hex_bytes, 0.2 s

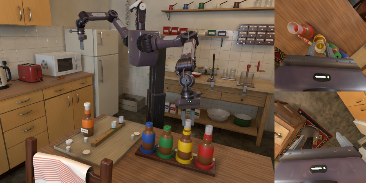R -495 151 1777, 0 100 0, -33 0 94, 110. L 261 420 861, 5 96 -29, -99 0 -17, 33. Base. Camera 646, 1 29 96, 100 -3 0

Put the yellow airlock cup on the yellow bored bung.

8008008008008008000007E0800886800800800C68800800800
